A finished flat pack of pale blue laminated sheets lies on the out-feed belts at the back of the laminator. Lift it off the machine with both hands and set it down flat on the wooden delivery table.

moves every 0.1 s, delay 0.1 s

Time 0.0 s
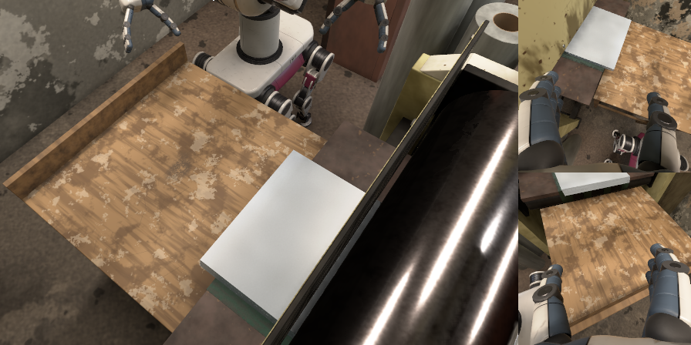C560 R419690474536563431416490446126t500425645i523574647m500574647r477574647e345635571 L555663443470569434407493535126t500576645i523426647m500426647r477426647e503608445

hold
R501500499500499500500
R502502493499497499500
R505506484498493499500e501500483
R506511473495489498500e503497474
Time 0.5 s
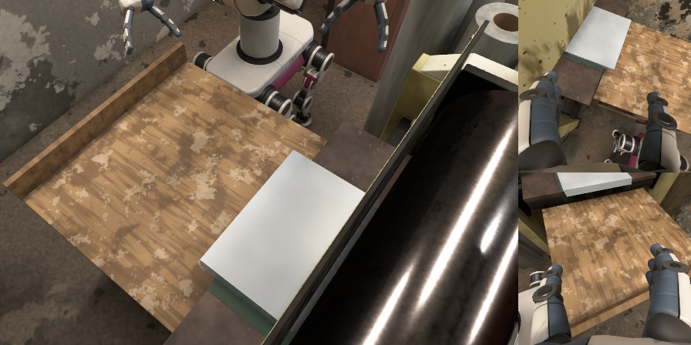C560 R420691472539562432418490444126t500425645i523574647m500574647r477574647e345635570 L555663443470569434407494535126t500576645i523426647m500426647r477426647e503608445

R507515463492485498500e505497464
R505518456488484499500e506503457
R501522452484485500500e507506453
R496525450480486502500e510509451
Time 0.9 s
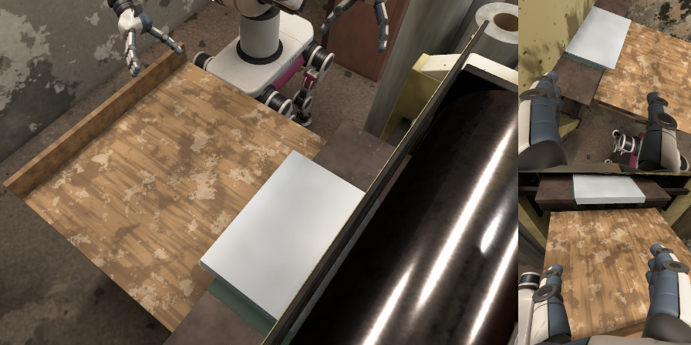C560 R423697457554552434431483430126t500425645i523574647m500574647r477574647e347634556 L555663443470569434407494535126t500576645i523426647m500426647r477426647e503608445

R493524453477488504500e512513452
R490523457476491506500e511517457
R488520464478493507500e511516464
R491515473481495506500e510512472
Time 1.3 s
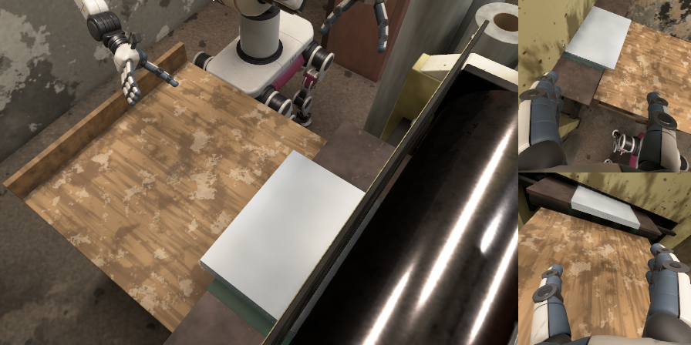C560 R421707438563535431445457428126t500425645i523574647m500574647r477574647e353638536 L554663442470569434407494535126t500576645i523426647m500426647r477426647e503608445

R494510483486497505500e508510480
R497506491492498503500e504505490
Re501502497
hold
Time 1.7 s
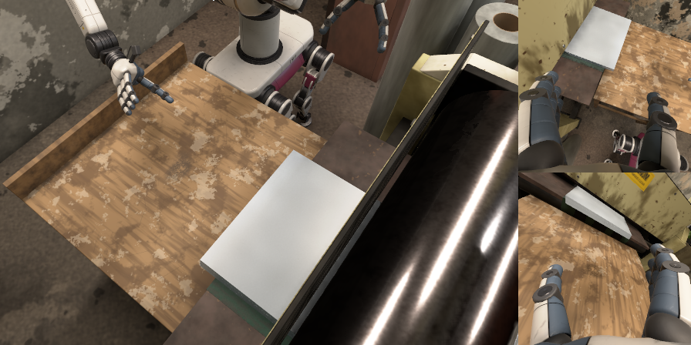C560 R419710431565526429452442435126t500425645i523574647m500574647r477574647e357641527 L555663443470569434407494535126t500576645i523426647m500426647r477426647e503608445

hold
R500500500499500501500t500502500i500498500m500498500r500498500 L501506493498502499500t500497500i500503500m500503500r500503500
R500500500499500502500t500511500i500489500m500489500r500489500 L502513483496504497500t500489500i500511500m500511500r500511500
R500500500498500503500t500512500i500488500m500488500r500488500 L502521471492507495500t500488500i500512500m500512500r500512500
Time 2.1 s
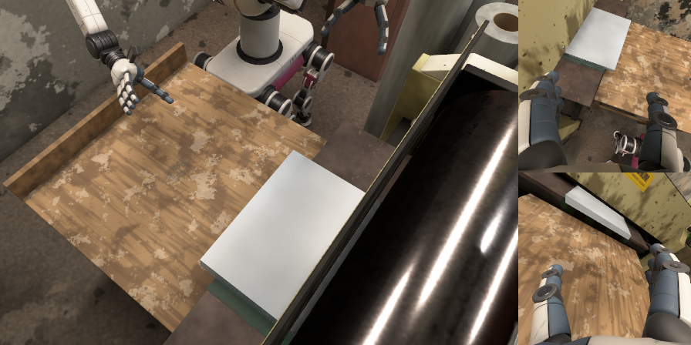C560 R419710431565526428452441435126t500426645i523572647m500572647r477572647e356642527 L555664441470568433407495537126t500574645i523428647m500428647r477428647e503608444

R500500500497499505500t500511499i500489499m500489499r500489499 L502527463489509493500t500489500i500511500m500511500r500511500
R500500500496498505500t500508499i500490499m500490499r500490499 L501531458487510492500t500492500i500511500m500511500r500511500
R500500499496498505500t500506500i500489500m500489500r500489500 L500531457486510491500t500493500i500511500m500511500r500511500
R500500499497498506500t500506500i500488500m500488500r500488500 L497530458485509491500i500511500m500511500r500511500
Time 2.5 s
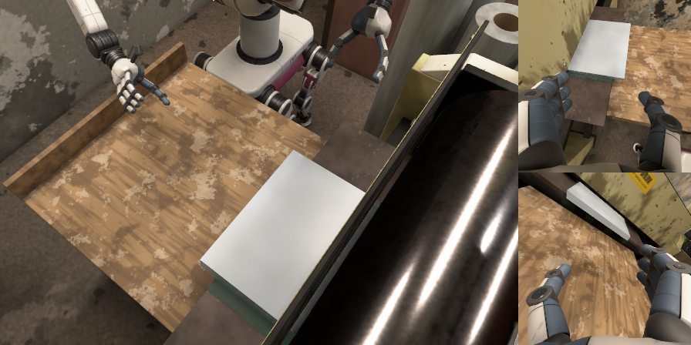C560 R419710431564527428457435437101t500439645i523557646m500557646r477557646e356641527 L556676425467560427413511549101t500561646i523443647m500443647r477443647e506612440

R500500500497499506500t500506500i500488500m500488500r500488500 L495528459485507491500t500494500i500511500m500511500r500511500
R501500500496499505500t500508500i500495500m500495500r500495500 L494526461484506492500t500493499i500504500m500504500r500504500
R500500500496498505500t500508499i500496500m500496500r500496500 L491525462483506492500t500492499i500504500m500504500r500504500
R500500499496498505500t500509499i500498500m500498500r500498500 L488523464483505491500t500491500i500503500m500503500r500503500
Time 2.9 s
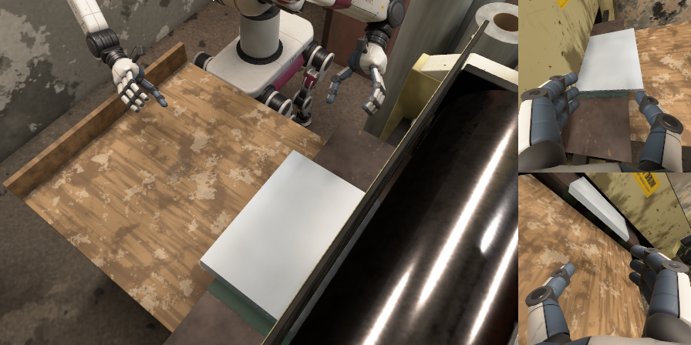C560 R419710431563528428464429440083t500445645i523546647m500546647r477546646e357641527 L554687408464547419422532553084t500555645i523453647m500453647r477453647e509617435

R500499500497499505500t500500499 L486521465483503491500t500501500i500502500m500502500r500502500
R500500500497499505500t500508500i500493500m500493500r500493500 L483518468483502492500t500492501i500507500m500507500r500507500
R501500500496498506500t500504500i500499500m500499500r500499500 L480516470482501492500t500496500i500501500m500501500r500501500e499514490
R501500500496498506500t500509500i500496500m500496500r500496500 L477514473482500492500t500495500e495515490
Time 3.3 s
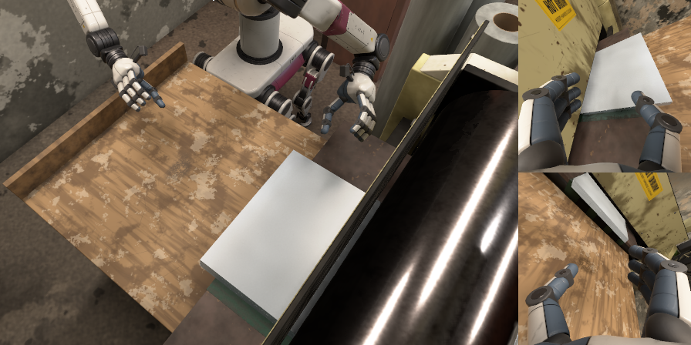C560 R419710431563529428471423443073t500451645i523542647m500542647r477542647e357640527 L548695393465531412430553547075t500550646i523457647m500457647r477457647e512622431

R500500500496498505500t500502500i500502500m500502500r500502500 L473512476482498493500t500493499i500503500m500503500r500503500
R500499500496499505500i500502500m500502500r500502500 L470510479482497493500t500499500i500499500m500499500r500499500
R501500500497499505500 L467508482483495493500t500497500i500502500m500502500r500502500
R500500499497498505500 L463506484484493493500t500501500i500498500m500498500r500498500
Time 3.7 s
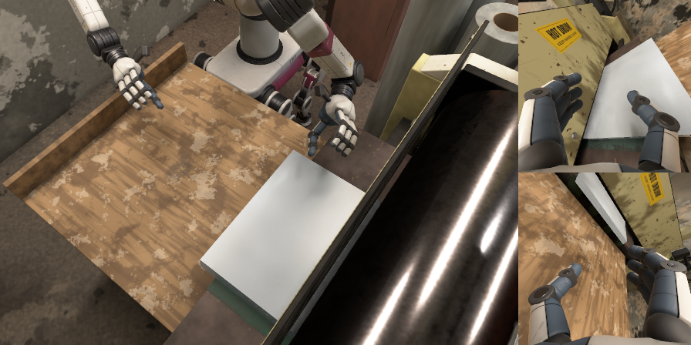C560 R419710431562530427478418447070t500455645i523543647m500543647r477543647e357640527 L536699383470511405435571528069t500545645i523458647m500458647r477458647e510627428

R500500500497498506500 L460504488485492494500
R500500500496499506500 L458503491486490494500
R501499500496499505500 L456503494488488493500e470505504
R500500500496498505500 L454503496491485493500e457508510
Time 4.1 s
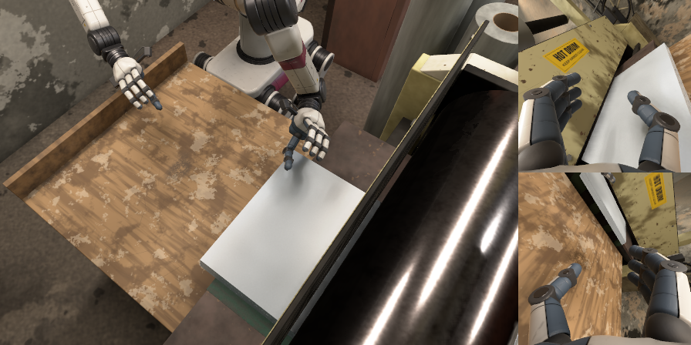C560 R419710431561531427486414451071t500455645i523543647m500543647r477543647e357639527 L520701378483493402441581504070t500545645i523457647m500457647r477457647e503631427

R500500500497498505500 L454504498494484493500e445507518
R500501500497499505500 L457507500498483493500e441505526
R500499500496499506500 L462509501502483493500e445502532
R501499501496498506500 L468511502505483494500e461498528
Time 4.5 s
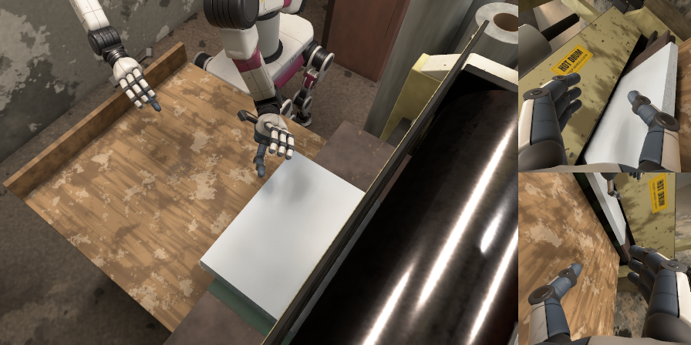C560 R419710431560532427494411456071t500455645i523543647m500543647r477543647e357639527 L502703377505487401451586486071t500545645i523457647m500457647r477457647e482633433

R500500499497498505500 L473515500507483494500
R500500499497499505500 L478517498509484494500
R500500500496499505500 L482517498511485494500
R501500500496498506500 L485517498512486494500
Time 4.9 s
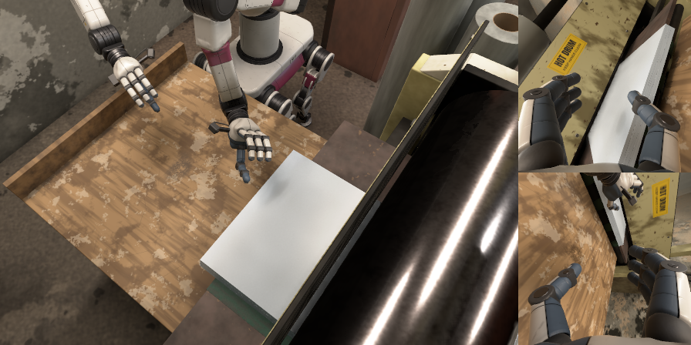C560 R419710431559533427502408460071t500455645i523543647m500543647r477543647e358638527 L491710377527496404463592485071t500545645i523457647m500457647r477457647e470633442

R501500499496498506500 L487519497513487494500
R501500499497499505500 L490521495513488494500
R500500500497499505500 L492521495514488494500
R500500500496498506500 L494522495514489494500
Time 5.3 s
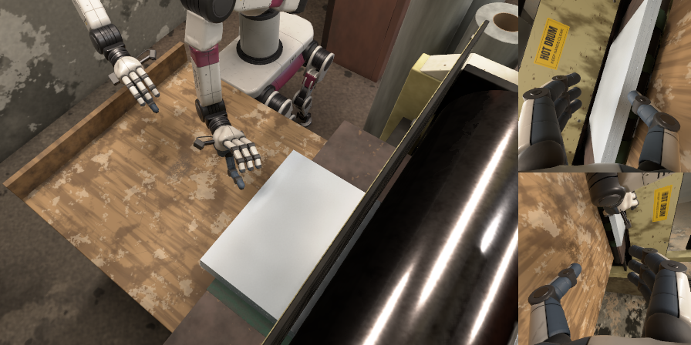C560 R419710431558533426510407465071t500455645i523543647m500543647r477543647e358638527 L487718375545509411473596496071t500545645i523457647m500457647r477457647e468634443

R500500500496498506500 L495522494514489494500
R501500500497499505500 L497522494514490494500
R500500500497499504500 L498520493513491495500
R500500500498499503500 L500515495510494496500
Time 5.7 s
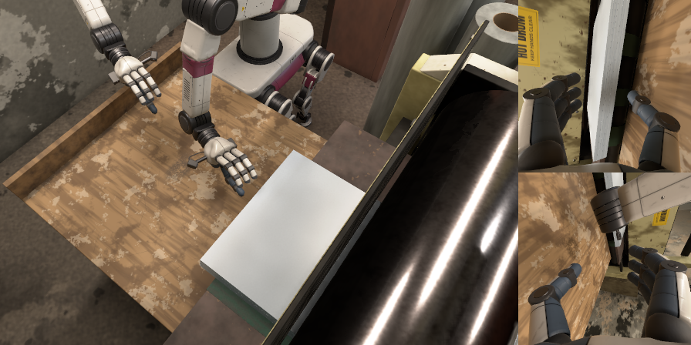C560 R420710431557534426518406471071t500455645i523543647m500543647r477543647e359637526 L485728373560522423480597512071t500545645i523457647m500457647r477457647e469640439

R500500500498499502500 L500510497506496497500
L500504499503498499500
L500501499
hold
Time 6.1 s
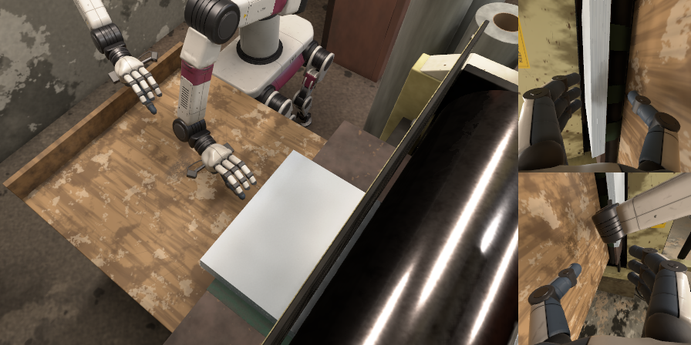C560 R420710431557534425521406473071t500455645i523543647m500543647r477543647e360636526 L485731372565526428482597519071t500545645i523457647m500457647r477457647e470643436

hold
L509501494t500495500i500505500m500505500r500505500
L518501487
L524502482
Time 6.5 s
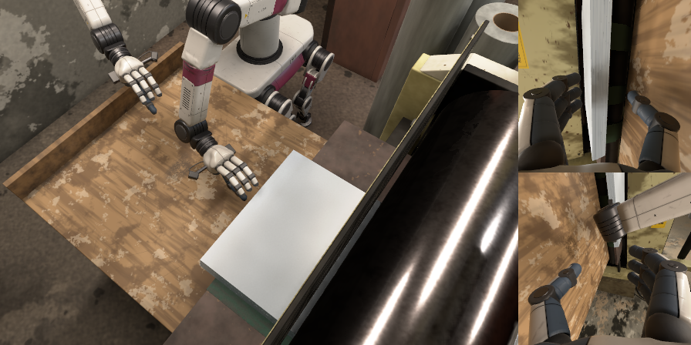C560 R420710431557534425520406473071t500455645i523543647m500543647r477543647e360636526 L488732370565526428482597519068t500544645i523458647m500458647r477458647e471643436

L523501482t500495500i500505500m500505500r500505500
L520501485t500495500i500505500m500505500r500505500
L517500488t500495500i500505500m500505500r500505500
L511500492t500495500i500505500m500505500r500505500
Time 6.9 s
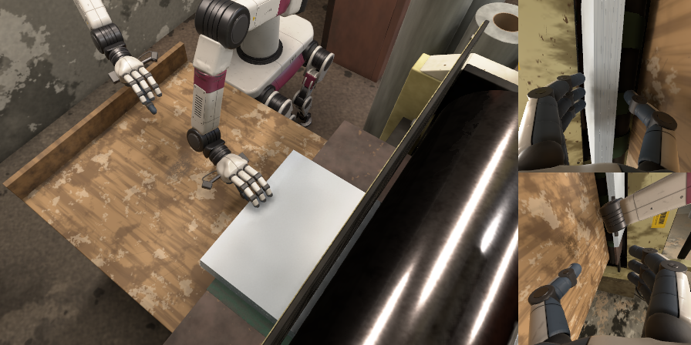C560 R420710431557534425520406473071t500455645i523543647m500543647r477543647e360636526 L497732364565526428482597519057t500538645i523464647m500464647r477464647e476644432

L506500495t500495500i500505500m500505500r500505500
L503500498t500495500i500506500m500506500r500506500
Lt500494500i500506500m500506500r500506500
Lt500494500i500506500m500506500r500506500
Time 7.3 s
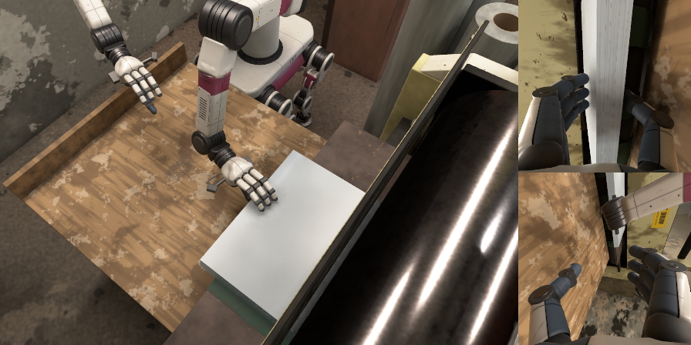C560 R420710431557534425520406473071t500455645i523543647m500543647r477543647e360636526 L499732362565526428482596519046t500533645i523470647m500470647r477470647e478644431

Lt500494500i500506500m500506500r500506500
Lt500494500i500506500m500506500r500506500
Lt500494499i500501499m500501499r500501499
Lt500494499i500500499m500500499r500500499
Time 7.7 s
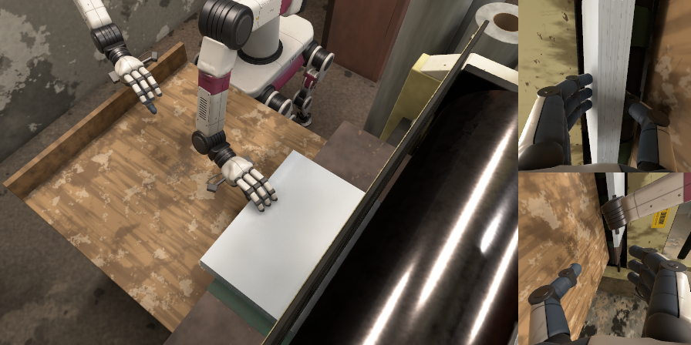C560 R420710431557534425520406473071t500455645i523543647m500543647r477543647e360636526 L499732362565526428482597519035t500527645i523474647m500474647r477474647e478644431

Lt500494499
Lt500495500
Lt500498500
R501500499 L498500505500501500500t500493498i500506499m500506499r500506499
R504501496 L496499513500504500500t500484494i500510498m500510498r500510498
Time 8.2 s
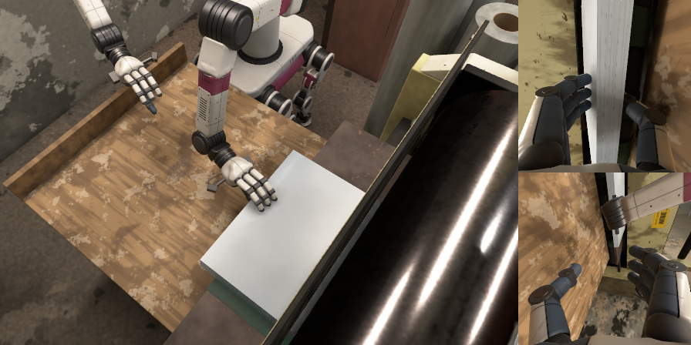C560 R420710431557534425520406473071t500455645i523543647m500543647r477543647e360636526 L499732362564526428482597519032t500522645i523473647m500473647r477473647e478644431

R508504491 L493499526500507500500t500478490i500514496m500514496r500514496
R512507486499500499500 L490498540500510500500
R514509483498500498500 L487498551500512500500t500477490i500514496m500514496r500514496
R515511484497500498500 L485498557500513500500i500513497
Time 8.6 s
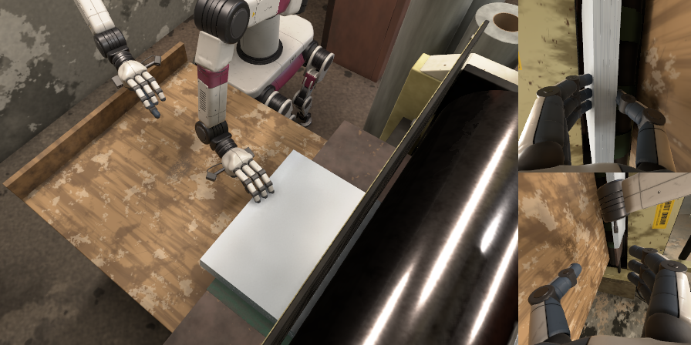C560 R423712427558533425520406474071t500455645i523543647m500543647r477543647e362638522 L497732370557526422484597520028t500521645i523475646m500475646r477475646e475640434

R515513483497501498500 L486500555501513500500i500509498m500511497r500512497
R516516481497501498500 L488501550500513500500t500493498i500506499m500506499r500508499
R516517481497500498500 L488500551500513500500t500495499i500505499m500506499r500506499
R517519481497500498500 L487500552500513500500t500510509i500498504m500498504r500498504e483505514
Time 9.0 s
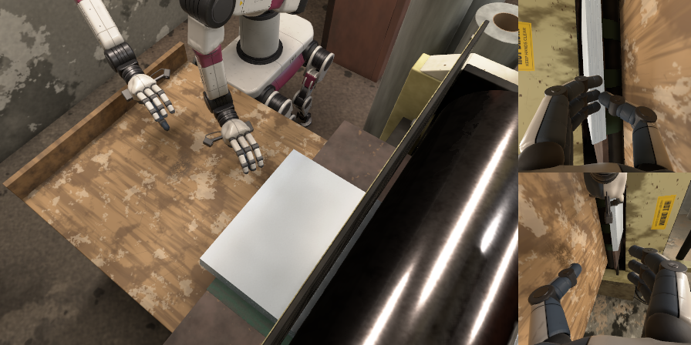C560 R429717419558528424517404477071t500455645i523543647m500543647r477543647e366646513 L491732392541526413489597523000t500500636i523489643m500487643r477488643e467637443

R519523478496500498500 L488500548500512500500t500510508i500497504m500499503r500497504e489510507
R521526476496500497500 L490501542500511500500t500508507i500498503m500501502r500498503e490511504
R518524479496500497500 L492500530500508500500t500502503i500503501m500504500r500503501e494510501
R512518485497501498500 L496500515t500498501i500505500m500505500r500505500
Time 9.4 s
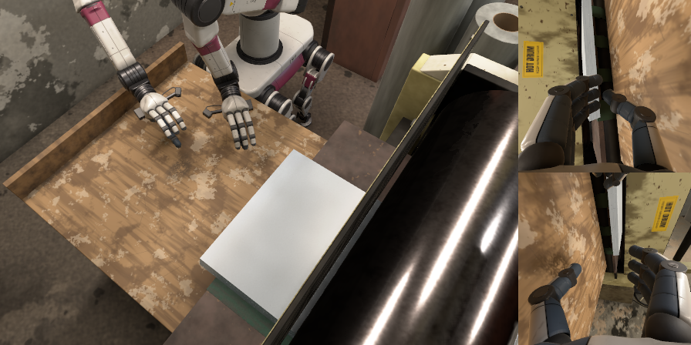C560 R438726411560522423514403482071t500455645i523543647m500543647r477543647e372658504 L485731412525526407493596525004t500507644i523487646m500486647r477487647e461639447

R507510491 Li500505500m500505500r500505500
R503504497 Li500505500m500505500r500505500
Li500505500m500505500r500505500
Li500501500m500501500r500501500
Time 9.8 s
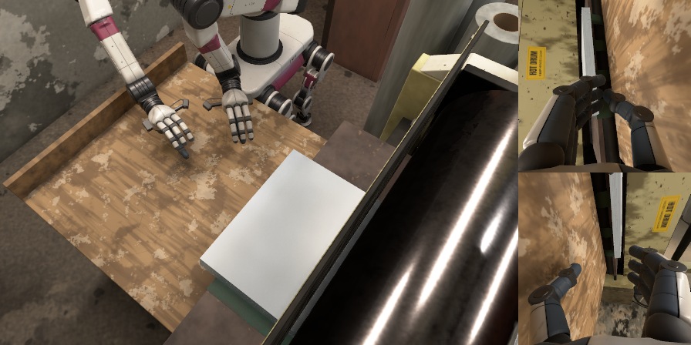C560 R441731406560519422512402485071t500455645i523543647m500543647r477543647e376665501 L484731416522526406494596525000t500506645i523493647m500491647r477493647e460641447

Lt500489495i500505497m500506497r500505497
Lt500491496i500503498m500505497r500503498
L500500497500499500500t500502499i500494500m500497499r500494500
L501500492500498500500t500523502i500479503m500483501r500479503
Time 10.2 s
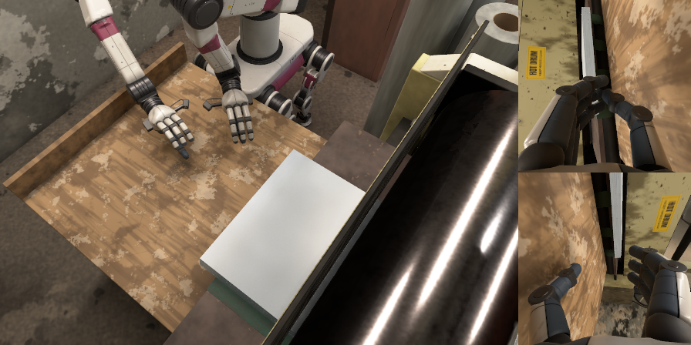C560 R441731406560519422512402485071t500455645i523543647m500543647r477543647e376665501 L484731416522526406494596525000t500504644i523497645m500491647r477497645e460641447

L502500484500497500500t500535501i500466502m500477500r500466502
L503500478500496500500
L504501472500494500500t500522499i500481499m500482499r500481499
L505501469500493500500i500491499r500491499
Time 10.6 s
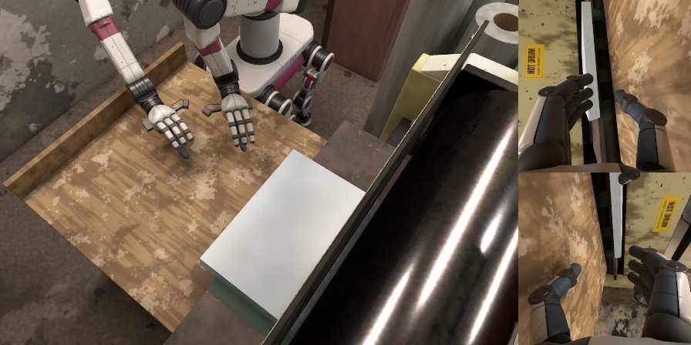C560 R441731406560519422512402485071t500455645i523543647m500543647r477543647e376665501 L485731410526526407493597525040t500529646i523470648m500472647r477470648e463639445

L505500467500493500500
L505500467500493500500
L506500467500493500500
L505501467500493500500
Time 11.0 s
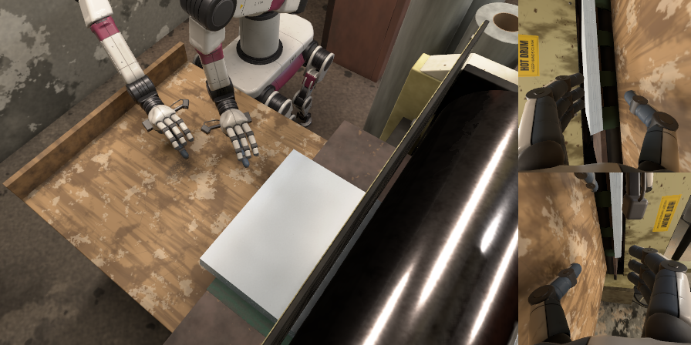C560 R441731406560519422512402485071t500455645i523543647m500543647r477543647e376665501 L487732396536526410490597524061t500540645i523461647m500461647r477461647e469637440

L505500468500493500500
L505500469500494500500
L504500473500495500500
L503501479500496500500
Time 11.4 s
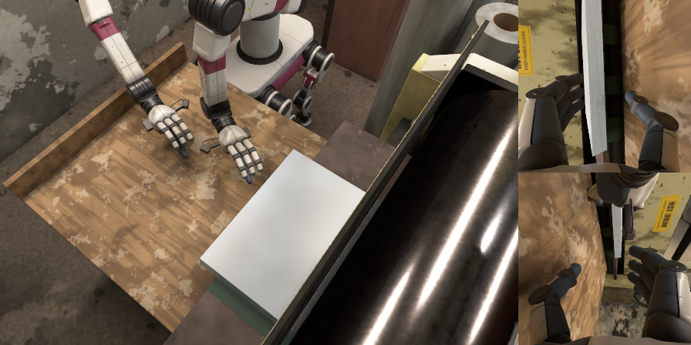C560 R441731406560519422512402485071t500455645i523543647m500543647r477543647e376665501 L490732383545526415488597523062t500540645i523461647m500461647r477461647e474638436

L502501486500497500500
L502500492500498500500
L501500496
hold
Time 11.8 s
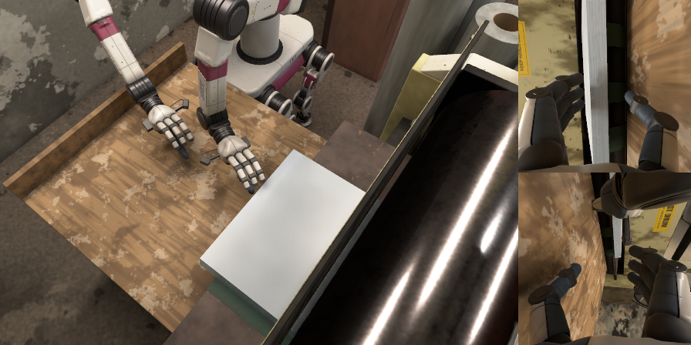C560 R441731406560519422512402485071t500455645i523543647m500543647r477543647e376665501 L491732376549526417487597522062t500540645i523461647m500461647r477461647e476639434

hold
hold
L506500489t500495500i500505500m500505500r500505500
L513500477
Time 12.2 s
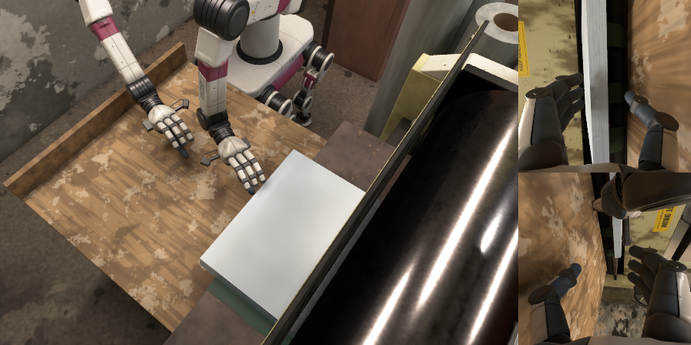C560 R441731406560519422512402485071t500455645i523543647m500543647r477543647e376665501 L491732376549526417487597522062t500540645i523461647m500461647r477461647e476639434

L518500471t500495500i500505500m500505500r500505500
L517500472t500495500i500505500m500505500r500505500
L512499479t500495500i500505500m500505500r500505500
L508500487t500495500i500505500m500505500r500505500
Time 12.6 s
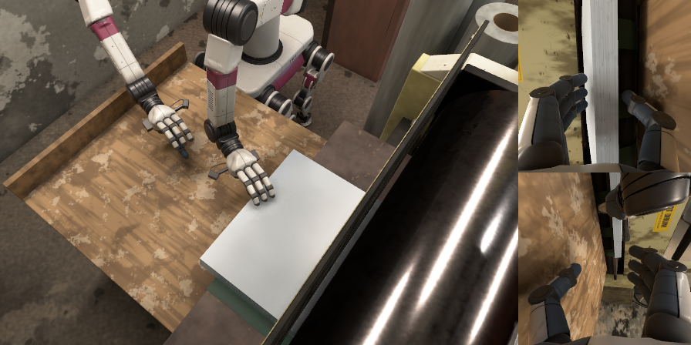C560 R441731406560519422512402485071t500455645i523543647m500543647r477543647e376665501 L498732364550526417487597522051t500535645i523467647m500467647r477467647e481640431

L503499494t500495500i500505500m500505500r500505500
L501500498t500495500i500505500m500505500r500505500
Lt500495500i500505500m500505500r500505500
Lt500495500i500505500m500505500r500505500
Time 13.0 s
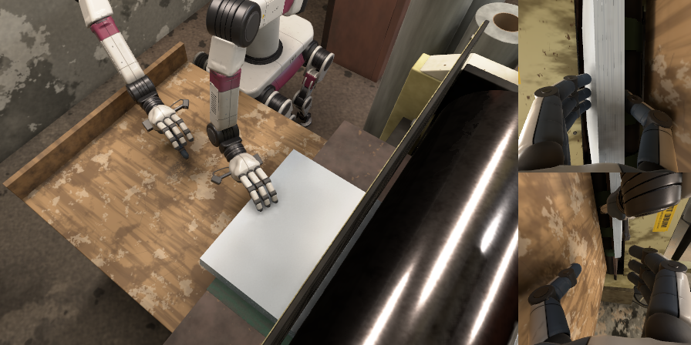C560 R441731406560519422512402485071t500455645i523543647m500543647r477543647e376665501 L500732362549526417487597522040t500530645i523472647m500472647r477472647e483641429

Lt500495500i500501500m500501500r500501500
Lt500495500
Lt500495500
Lt500495500
Lt500495500
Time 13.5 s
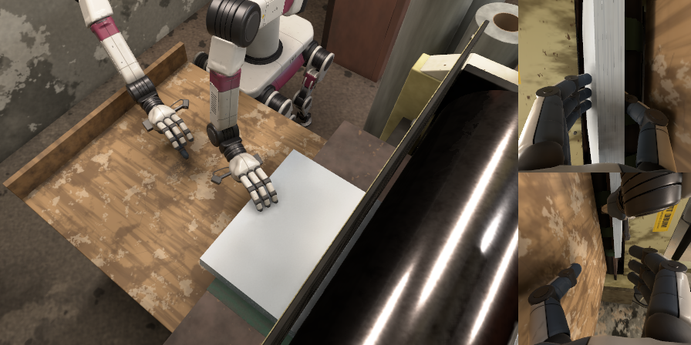C560 R441731406560519422512402485071t500455645i523543647m500543647r477543647e376665501 L500732362549526417487597522032t500523645i523473647m500473647r477473647e483641429

L500500500t500499500r500502500
L500497500t500492497i500507498m500506498r500507498
L500494500t500484493i500511497m500511497r500512497
L500494500t500477490i500514496m500514496r500514496
Li500511497m500510497r500511497
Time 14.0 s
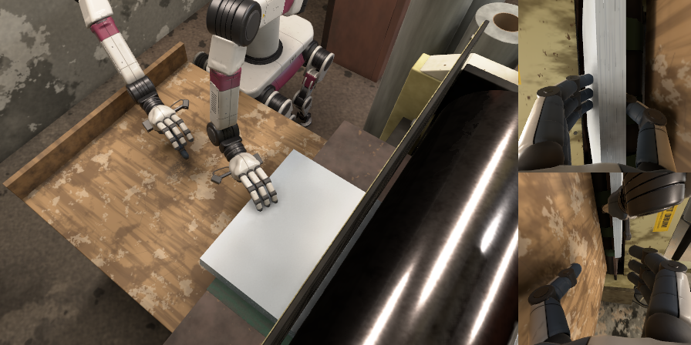C560 R441731406560520422512402484071t500455645i523543647m500543647r477543647e376665501 L500731362549526417487597523029t500523645i523476646m500476646r477476646e483640430

Lt500475489m500509498
Li500509498
hold
L499496502
L498496505500501500500
L497496512500502500500
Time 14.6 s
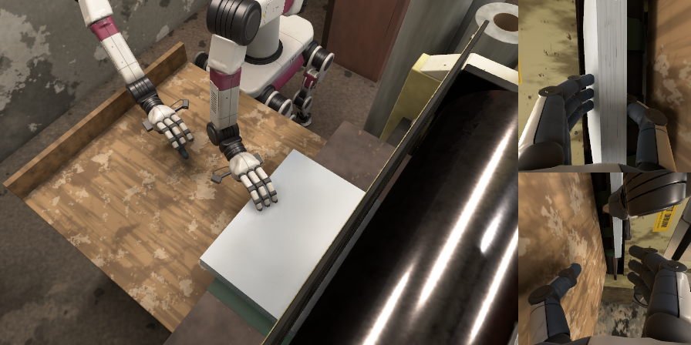C560 R441731406560520422512402485071t500455645i523543647m500543647r477543647e376665501 L500731362549526417487597522028t500523645i523477646m500477646r477477646e483639430

L494496521500503500500
L491497531500504500500
L487497540500506500500
L485498547500507501500
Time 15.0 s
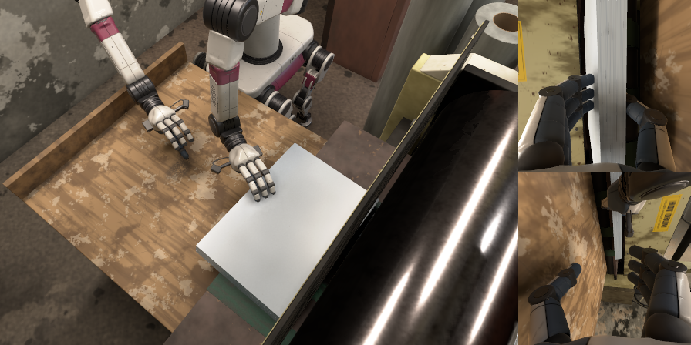C560 R441731406560520422512402484071t500455645i523543647m500543647r477543647e376665501 L498731370545525414488597522028t500523645i523477646m500477646r477477646e481638432

L485498552501508501500
L484498555501508500500
L485499556501508500500
L485500555501508500500
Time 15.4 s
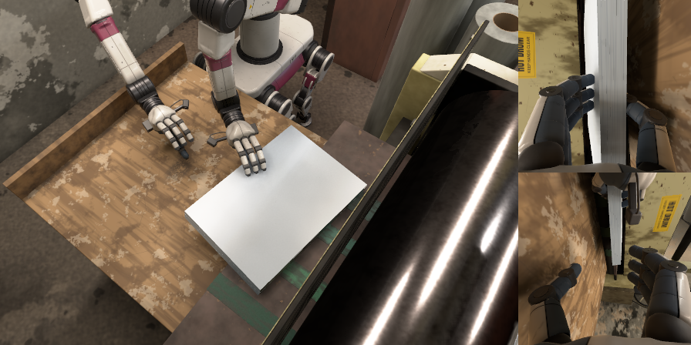C560 R441731406560519422512402485071t500455645i523543647m500543647r477543647e376665501 L492731390535525410491597524028t500524645i523478646m500478646r477478646e474636437

L486500553501508500500
L487499548500507500500t500475489i500510497m500509497r500510497
L489500542501506500500
L492500532501504500500
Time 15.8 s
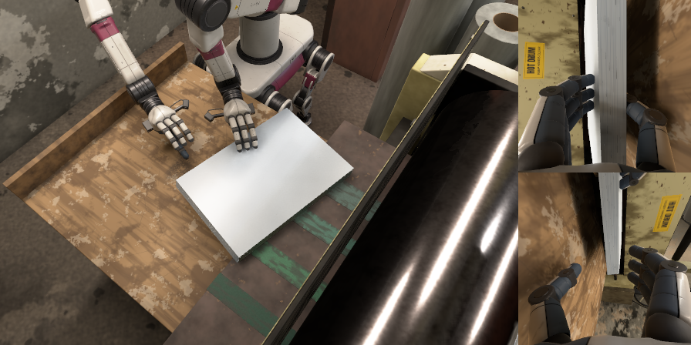C560 R441731406560520422512402484071t500455645i523543647m500543647r477543647e376665501 L486731408525525406493597524028t500524645i523478646m500478646r477478646e465639443

L495499521501503500500e494503504
L496499513
L498499508
hold
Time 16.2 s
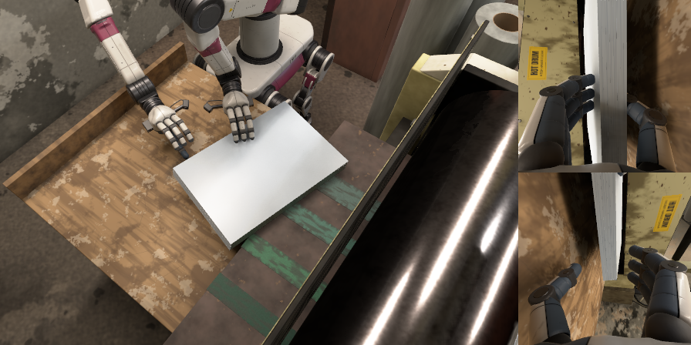C560 R441732406560520422512402484071t500455645i523543647m500543647r477543647e376665501 L485732415522525406494597524028t500524645i523478646m500478646r477478646e461642445

hold
hold
R509501488496499497500t500504500i500496500m500496500r500496500
R518501475492498494500t500505500i500495500m500495500r500495500
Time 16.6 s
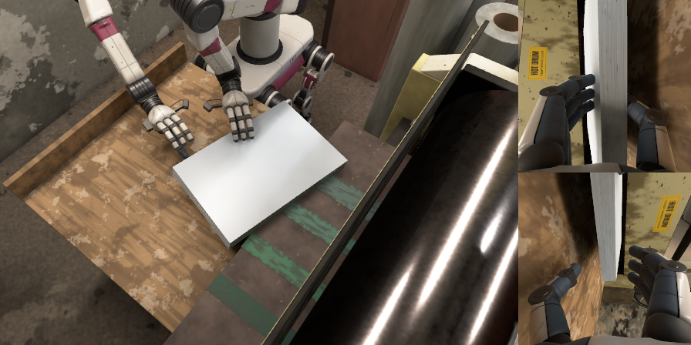C560 R441731406560519422511402485071t500455645i523543647m500543647r477543647e376665501 L484731415522525406494597524028t500524645i523478646m500478646r477478646e461642445

R524503467491497493500t500505500i500495500m500495500r500495500 L498499505
R523502466491498493500t500505500i500495500m500495500r500495500 L494498509
R519501474493499495500t500505500i500495500m500495500r500495500 L488498517
R512500485495499497500t500505500i500495500m500495500r500495500 L484498524
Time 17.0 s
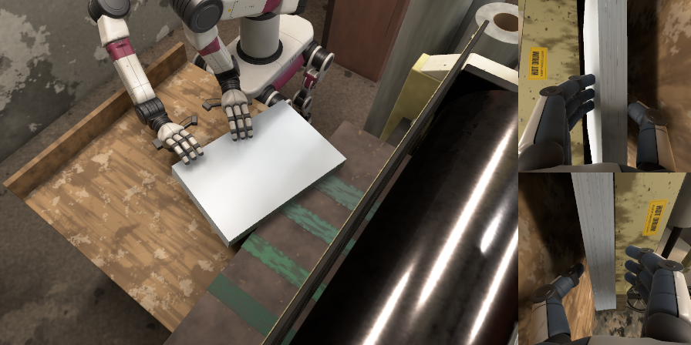C560 R451732393564503423502400497060t500460645i523538647m500538647r477538647e387678494 L483732417523525406494597524028t500524645i523479646m500478646r477478646e460642446

R504499495498500498500t500505500i500495500m500495500r500495500 L483497525
Rt500505500i500495500m500495500r500495500 L485497522
R499499502t500505500i500495500m500495500r500495500 L489498516
R499499502t500499500i500495500m500495500r500495500 L494498510t500474489i500507498
